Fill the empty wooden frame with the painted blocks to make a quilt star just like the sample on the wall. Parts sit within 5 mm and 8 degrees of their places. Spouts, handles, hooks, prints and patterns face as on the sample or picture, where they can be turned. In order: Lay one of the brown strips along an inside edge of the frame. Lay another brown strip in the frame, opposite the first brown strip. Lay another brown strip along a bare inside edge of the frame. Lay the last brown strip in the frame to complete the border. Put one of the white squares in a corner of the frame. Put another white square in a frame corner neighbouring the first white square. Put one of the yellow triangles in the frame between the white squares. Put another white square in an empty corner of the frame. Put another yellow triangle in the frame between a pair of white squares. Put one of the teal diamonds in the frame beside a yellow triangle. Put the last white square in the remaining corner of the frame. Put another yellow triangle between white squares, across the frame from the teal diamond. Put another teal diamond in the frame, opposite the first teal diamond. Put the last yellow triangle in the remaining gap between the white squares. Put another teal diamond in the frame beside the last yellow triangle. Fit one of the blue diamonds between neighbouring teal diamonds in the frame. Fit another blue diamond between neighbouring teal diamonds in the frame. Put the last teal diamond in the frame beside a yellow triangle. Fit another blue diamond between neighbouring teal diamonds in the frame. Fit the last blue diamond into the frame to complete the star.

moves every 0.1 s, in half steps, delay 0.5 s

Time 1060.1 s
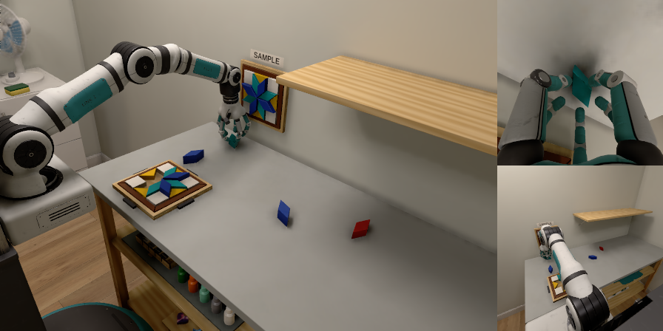C531 R490667587508599509453496588054t500465646i533489647m521528647r479528646l467489647e423574505

hold
Rt500501500i499500500m499499500l502500500
Rt500504500i495501500m497496500r502497500l505501500
hold
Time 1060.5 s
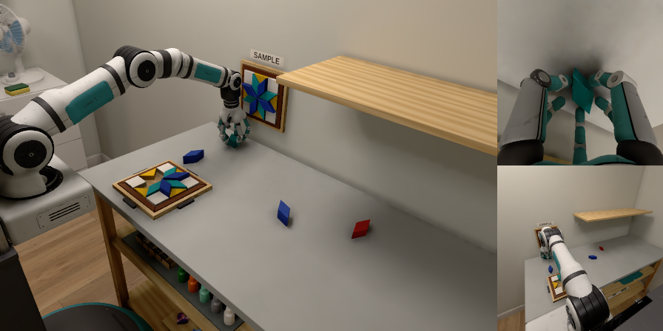C531 R491670587508599509453496588054t500465646i533489647m521528647r479528646l467489647e424576506

Rt500504500i495502500m497496500l505502500
Rt500504500i495502500m497496500r502497500l505502500
Rt500504500i495502500m497496500r502497500l505502500
Rt500499500i500500499m500500499r500501500l505502500
Ri501500499m500500499l505502500
Rl505502500
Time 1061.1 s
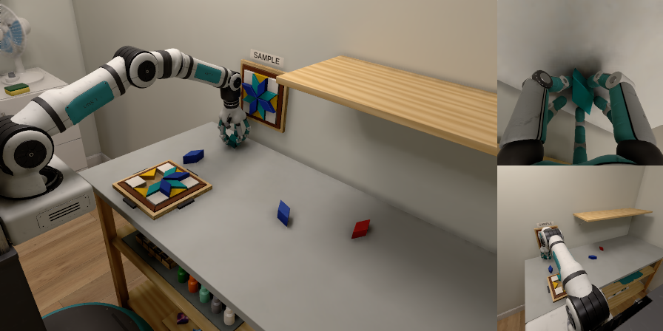C531 R491670587508599509453496588047t500469646i529490647m518525647r481526646l471490647e424576506

Rl505502500
Rl505502500
Rl505502500
Rt500502499i497501499m498497499r502498499l504501498
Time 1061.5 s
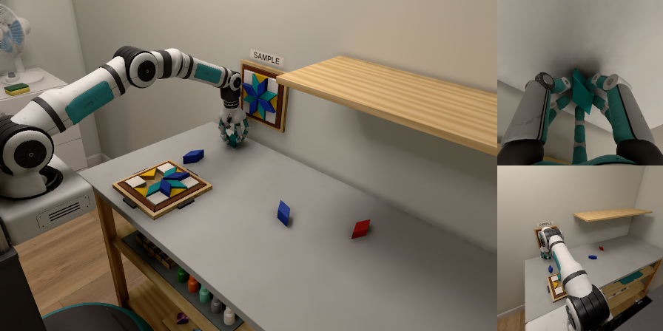C531 R491670587508599509453496588045t500470647i528491647m517524647r481525646l476492647e424576506

Rt500503499i495501498m497496498r503496499l505501497
Rl504501497
hold
R500494496
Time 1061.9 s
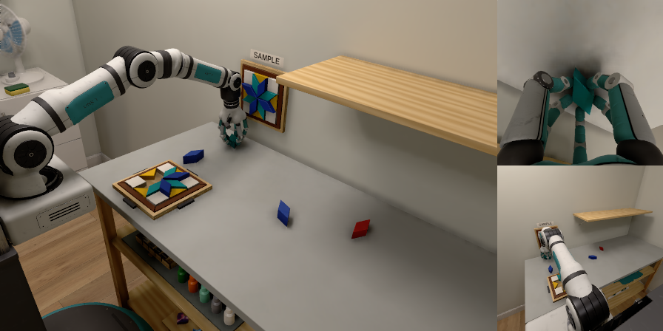C531 R491670587508599509453496588047t500469646i529491646m518525647r481526646l480494647e424576506

R498482494500498502500r501500500
R492466488
R473458467500490500500
R454456444500482500500i496501499
R439458426500478500500r502499499
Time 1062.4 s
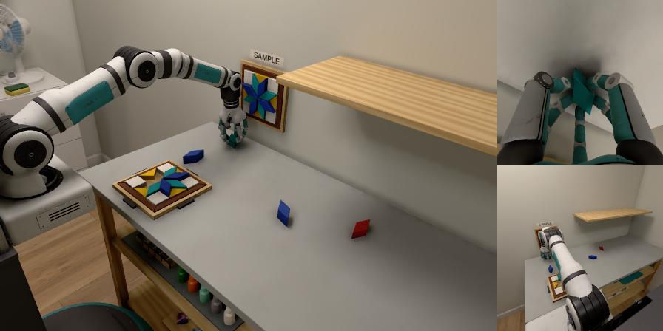C531 R491670587508599509453496588043t500471646i528491646m518524646r482524646l481494647e424576506

R433464419498476500500
R430472413498472502500
R428482413498468502500
R428490411498466502500r502500500
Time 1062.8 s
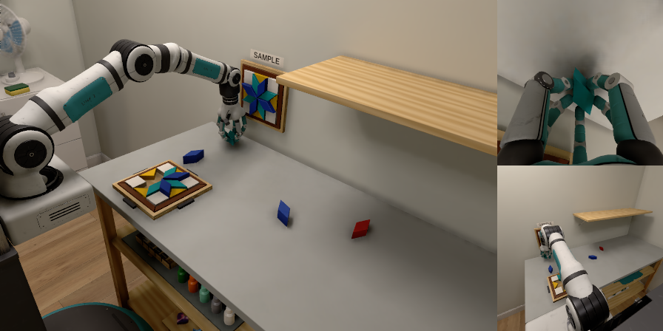C531 R487664582507599510448495585043t500471646i528491646m518524646r482524646l481494647e420562501

R426496411498464502500
R426498411498464502500
R428498413498464502500
R428498413498464500500
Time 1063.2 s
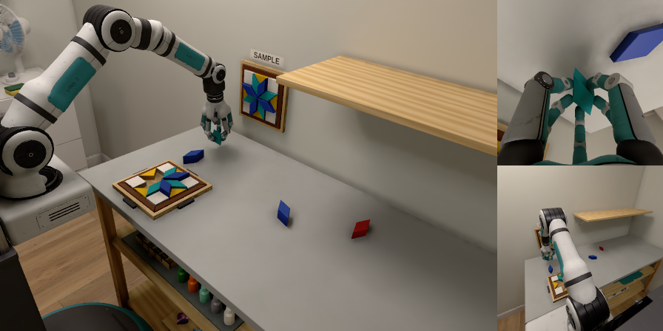C531 R472657565505599511433496574043t500471646i528491646m518524646r482524646l481494646e411542489

R426498411500466500500r502499499l504501498
R426498411500466502500
R428498413500464502500
R430500415500466502500
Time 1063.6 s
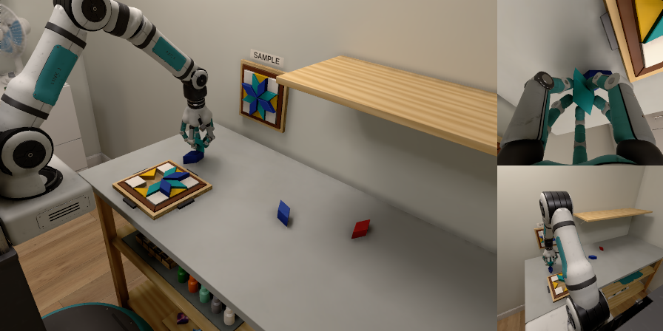C531 R456657547502599511416496554043t500471646i528491646m518524646r482524646l481494646e402530478

R433500419500468502500
R443502432500472500500
R456508446500478500500
R473514465500486502500
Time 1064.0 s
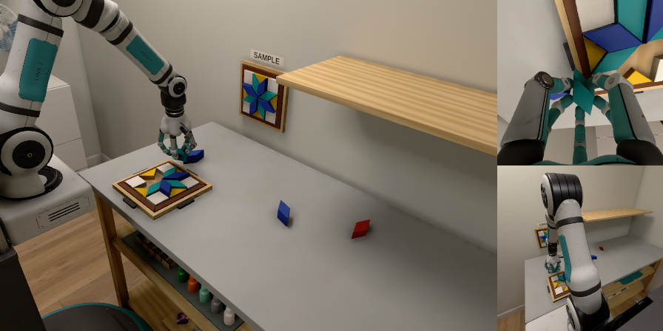C531 R441656529499599512405496530043t500471646i528491646m518524646r482524646l481494646e392522465

R489518482
R498514494
R500504500500500500500l503500499
R500498500
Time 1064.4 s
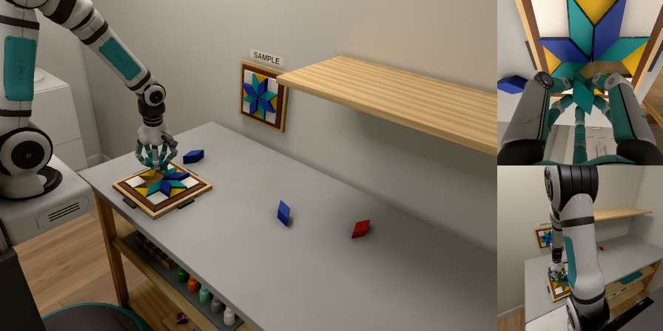C531 R427657513497599512400496508043t500471646i528491646m518524646r483524646l481494646e383518456

hold
Rr502500499
Rm497497499
hold
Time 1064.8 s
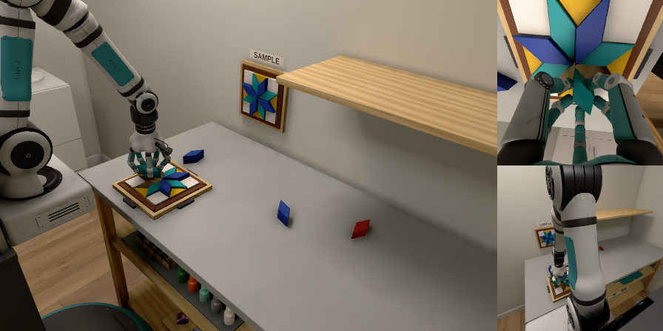C531 R425660510495599511400495504043t500471646i528491646m518524646r483524646l481494646e384518456

hold
R504504496500498500500
R504508496500496500500
R504508496l503501498
R502506498
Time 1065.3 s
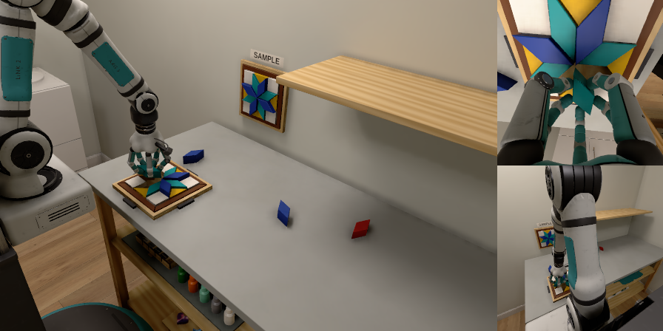C531 R425660510495599512400495504043t500471646i528491646m518524646r482524645l481493647e384518456

R500510498
R500516498i495501498r501500500l503501499
R500516498
R498512498
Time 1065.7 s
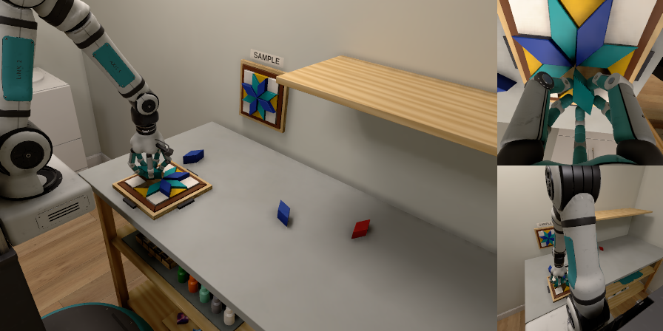C531 R425661510495599511400495502043t500471646i528491646m518524646r482524645l481493647e385519457

R496506498
R496502500502502500500
R498500500
R500500498
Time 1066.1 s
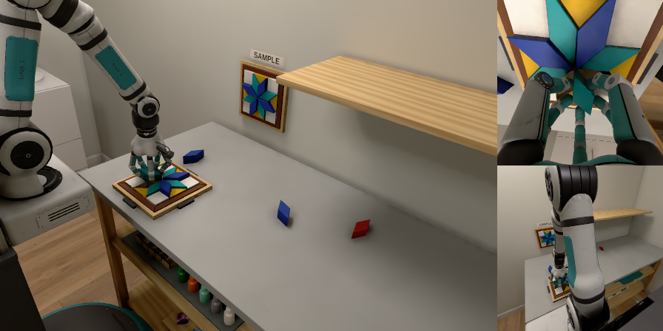C531 R425664510495599511400495502043t500471646i528491646m518524646r482524645l481493646e388520460

hold
hold
Ri497501499m498497499l502501499
Ri499500500m499499500r501500500l501500500
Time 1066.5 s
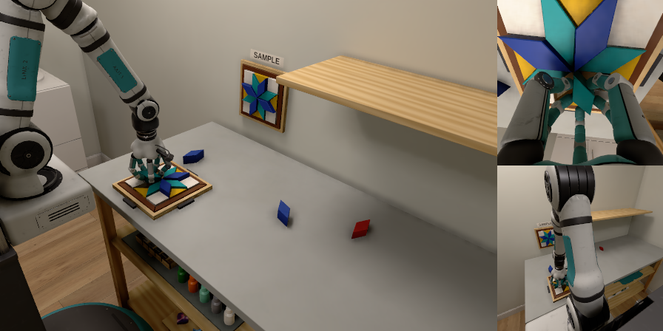C531 R425666510495599512400495503043t500471646i528491646m518524646r482524645l481493647e388520460

Rt500499500i501500500m500501500r500501500l499500500
Rm500501500r499501500
Rt500498500i501500500m501501500
Ri501499500r499501500l499499500
Rt500498500i502499500m501501500r499502500l498499500
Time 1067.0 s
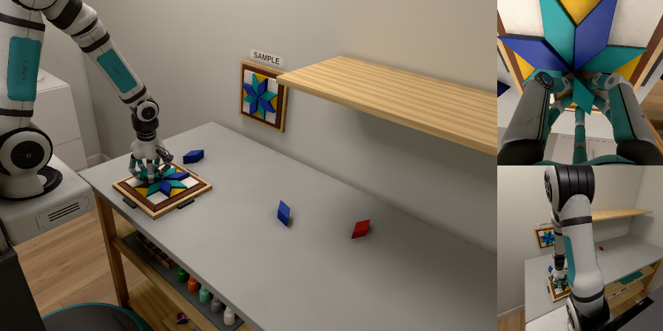C531 R425666510495599512400495503043t500471646i528491646m518524646r482524645l481494647e388520460

Rl497499500
R500496498l494498500
R500482498t500499501m500501500r500500501l491498500
R506468496t500498501i501500500m501502500r500501501l490497500
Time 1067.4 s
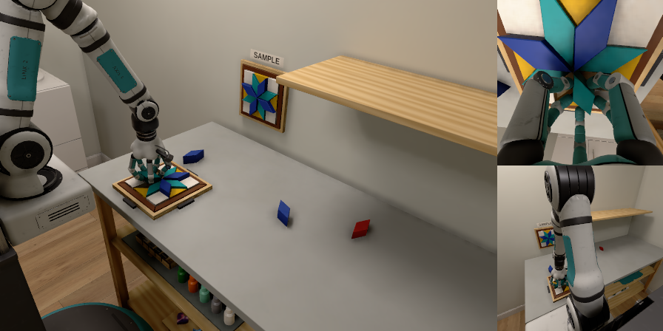C531 R425666510495599512400495503047t500469646i529491646m519525647r481525646l480493647e388520460

R535462485498504500500t500497501i502499500r499501501l492498500
R567466475496508500500t500498500m501502500
R593480466496512500500r499501500
R603492464496512500500i501500500
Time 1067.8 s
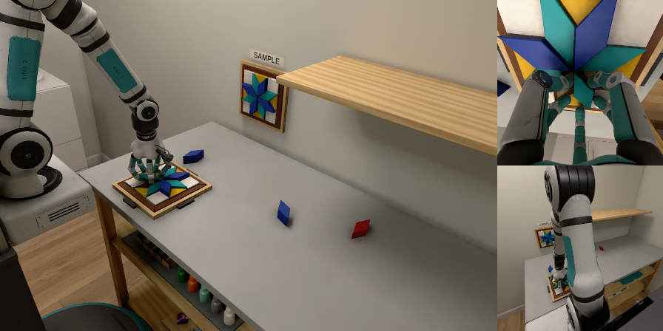C531 R425665510495599512400495503049t500468646i531490646m520526647r480527646l475491647e387520459

R606498462496512498500
R606500462496514498500
R604500462496514498500
R604498462496512498500
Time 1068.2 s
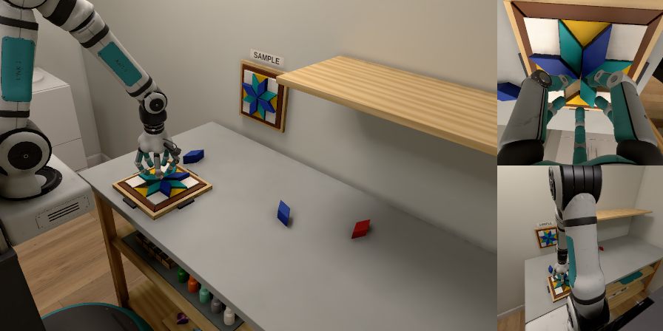C531 R437658505496599510400495508053t500465647i533489646m520528647r480528647l467489647e388519456

R604498462496512498500
R604498462496512498500
R604500462496512498500
R604498462496514498500
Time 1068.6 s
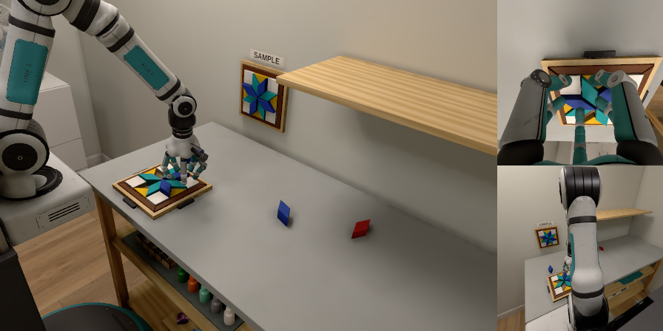C531 R460658498497600508402495518054t500465647i533489646m521528647r479528647l467489647e400523458

R603498464496514498500
R603498464496512498500
R602500462496512498500
R604498462496512496500
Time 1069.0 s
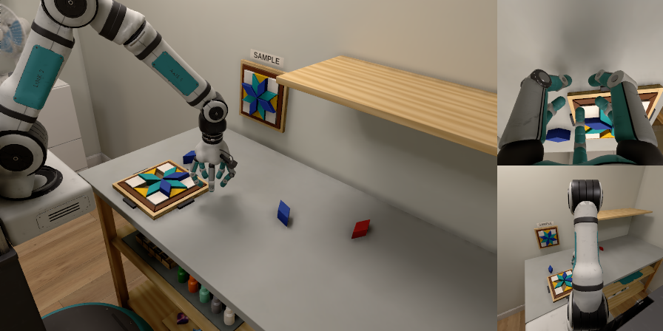C531 R483658489497600506404496527054t500465647i533489647m521528647r479528647l467489647e413529458

R601498464496512496500
R595498466496512498500
R581502471498510498500
R563506477498508498500
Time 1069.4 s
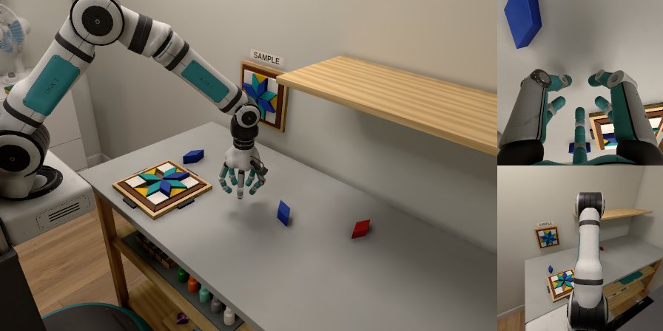C531 R505658482498600503407497536054t500465647i533489647m521528647r479528647l467489647e426537457

R537512484498506498500
R514514493
R502508500
hold
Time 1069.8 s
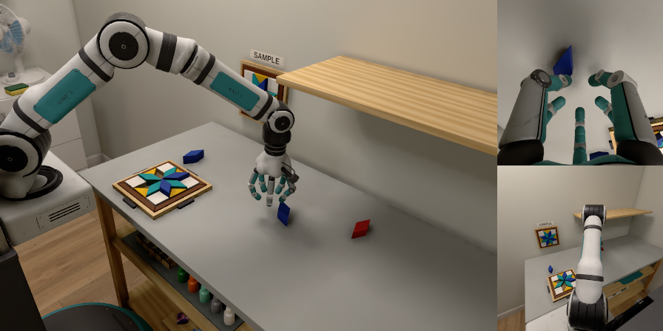C531 R526658474499600501410499544054t500465647i533489647m521528647r479528647l467489647e437549455

R498498500
hold
hold
hold
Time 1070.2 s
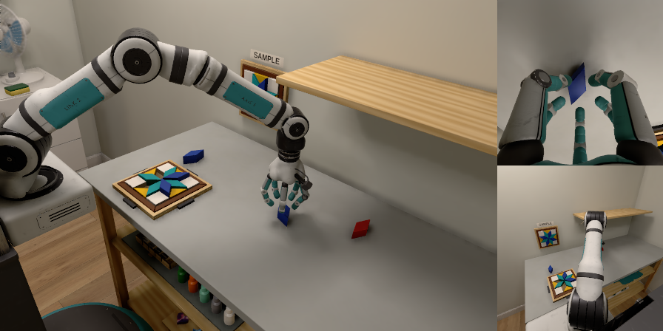C531 R531661472499600500411500546054t500465647i533489647m521528647r479528647l467489647e441554455

R496498500
R496496502
hold
hold
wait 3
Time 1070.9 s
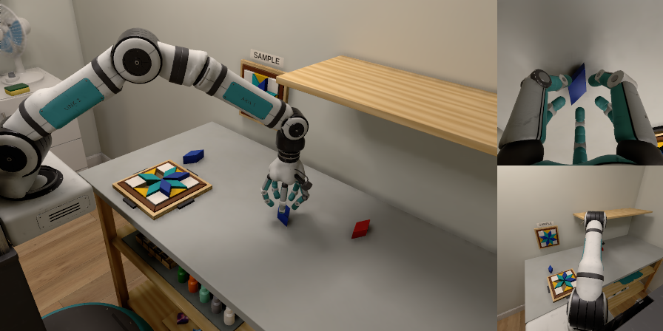C531 R531661472500600500411500546054t500465647i533489647m521528647r479528647l467489647e441553455

hold
R498506498
R498514498
R498522498500498500500
R500524498
R498520498
R498512498
hold
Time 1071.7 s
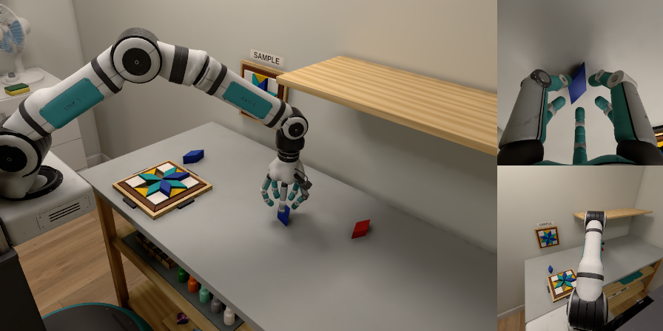C531 R531662472500600500411500546054t500465647i533489647m521528647r479528647l467489647e442554455

hold
Rt500502500i499500500m498498500r501499500l502500500
Rt500505500i495501500m497495500r503496500l505501500
R498498500m497495500
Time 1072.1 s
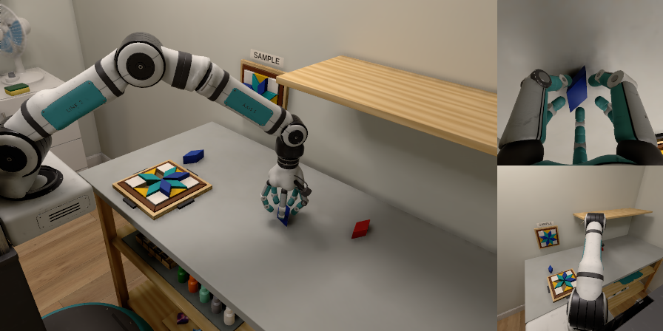C531 R531667472500600500411500545054t500465647i533489647m521528647r479528647l467489647e443556455

Rt500505500i495502500m497495500r503496500l505502500
Rt500505500i495502500m496495500r503496500l505502500
Rt500505500i495502500m496495500r500499500l500501500
Rt500499500i500499500m496495500
R498498500t500499499i501499499m496495499r499500499
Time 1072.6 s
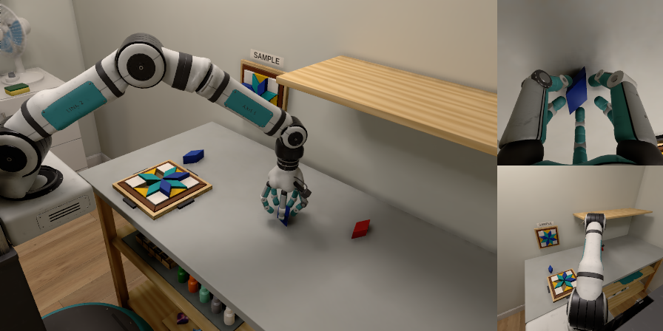C531 R531667472500600500411500545048t500468647i531490647m519526647r481526647l470490647e443556455

Rm496495499
Rm496495500
Rm500499500l501500500
Rt500504499i495501499m498497498r503496499l506502498
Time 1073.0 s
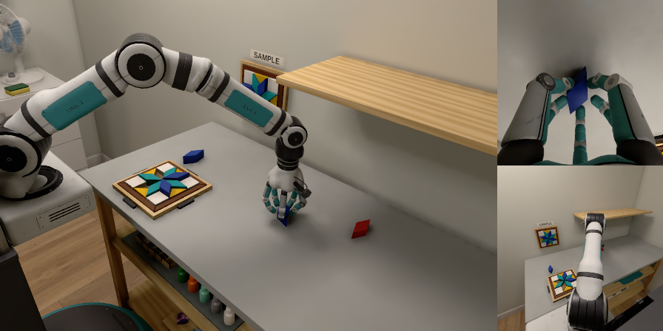C531 R531667472500600500411500545040t500472647i528492647m515520647r482525647l471491647e443556455

R498494500m498497497
R498480500
R494462500500498498500m497497498r501497499
R476444507
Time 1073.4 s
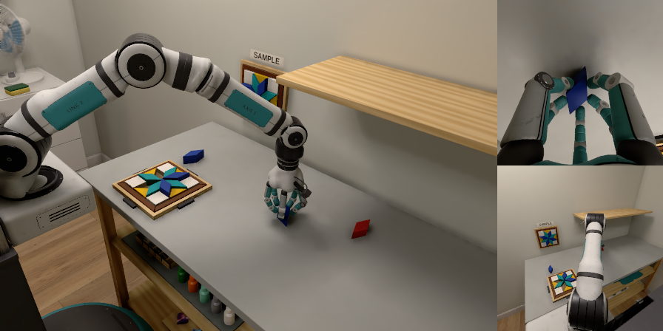C531 R531667472500600500411500545038t500470647i529491646m512516647r482525646l471491647e443556455

R453436518500496500500
R427450529500494500500
R406474538500494500500
R396490542500492502500
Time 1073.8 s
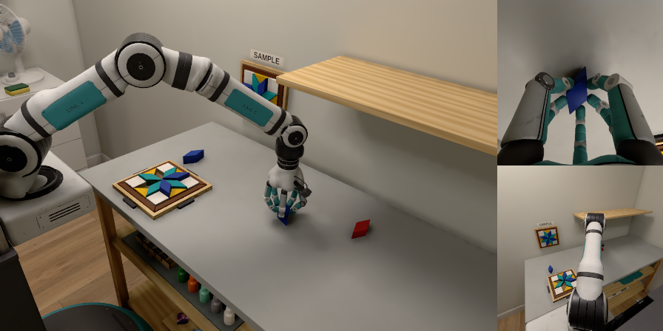C531 R531665472500600500411500545036t500471647i527492646m512516646r484524646l472491647e442554455

R394496542500492502500
R394498542500492500500
R394498542500492500500i497499499m498497498r499497499
R394498540500492502500
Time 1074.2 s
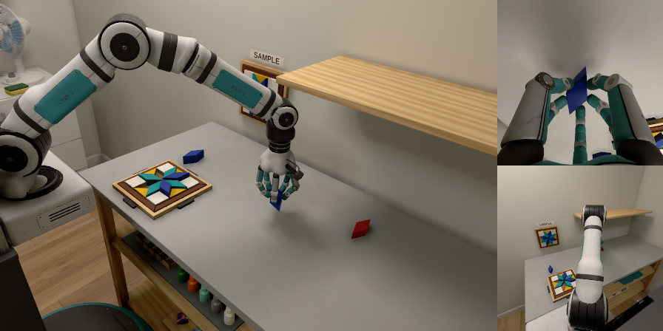C531 R522655476501600500409501542036t500471647i527492646m512516646r484523646l472491647e434545456

R396498540500492502500
R396498542502492502500
R394498542502492502500
R394498540500492502500
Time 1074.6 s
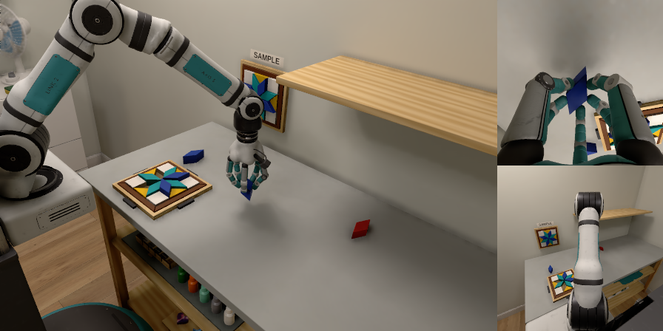C531 R497654486501600500407501537036t500471647i527492646m512516646r484523646l472491647e416531459

R396498540500492500500
R396500540500492500500
R398500540502492502500
R400498540502492502500
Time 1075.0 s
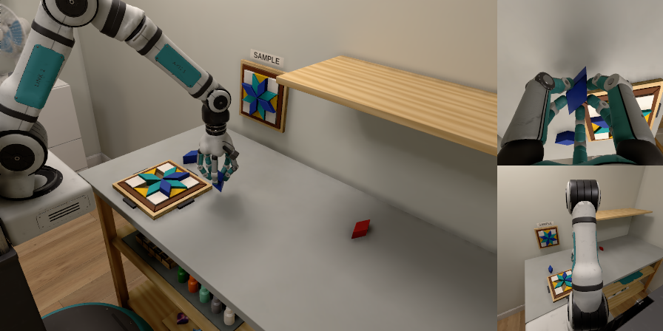C531 R475654496501600500405501531036t500471647i527492646m512516646r483523646l472490647e404525460

R404498538500494502500
R415500534500494502500
R433502525i497498499m499498499l505503498
R459504516502496502500
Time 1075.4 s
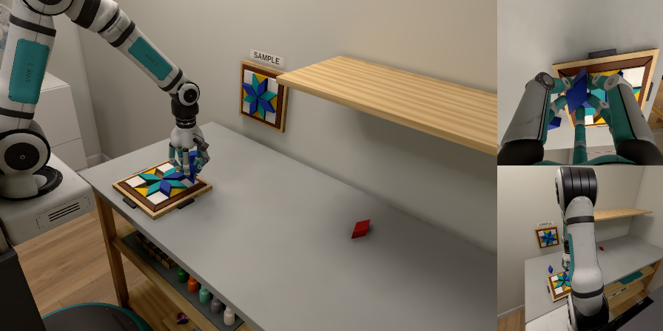C531 R452654505501600499403501525036t500471647i527492646m512516646r483523646l472490647e392521459

R482508507
R496506500
R500502498
hold
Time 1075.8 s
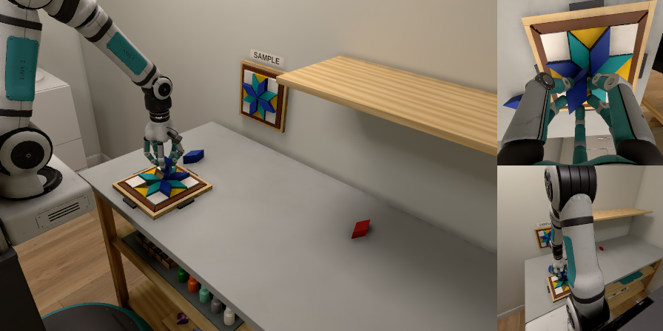C531 R433654513501600500402501520036t500471647i527492646m512516646r483523646l472490647e385519459

hold
hold
hold
R502500496
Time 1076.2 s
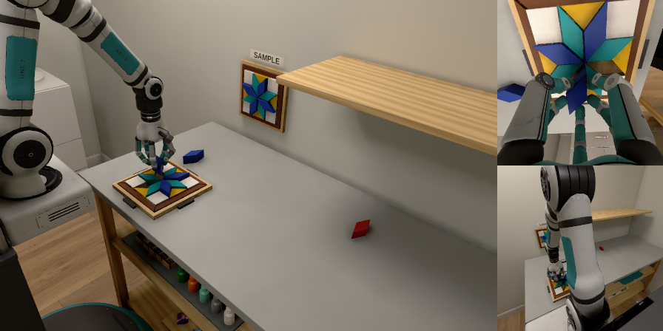C531 R429656515500600500402500519036t500471647i527491646m512516646r483523646l472491647e385519460

hold
hold
hold
hold
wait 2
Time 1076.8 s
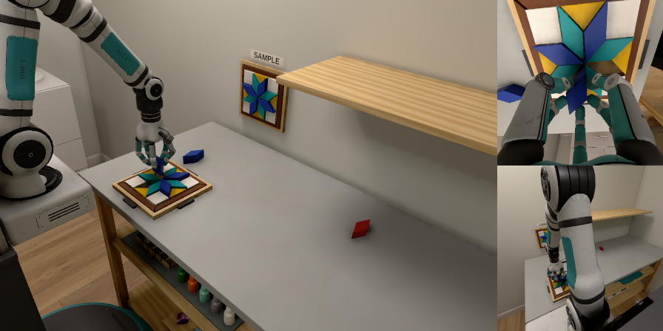C531 R429656514500600500402500519036t500471647i527491646m512516646r483523646l472491647e385519460

R502502498
R504508498
R504508498
R502506498500500498500
R500508498
R498514498
R500518498
R500518498
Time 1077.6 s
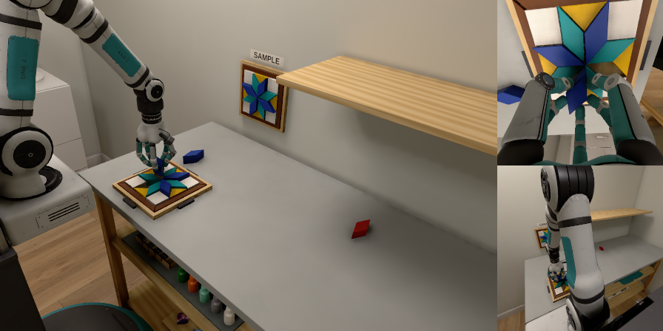C531 R429657514500600500402500519036t500471647i527491646m512516646r483523646l472491647e386520461

R500518496
R500516496
R500510498
R500506498
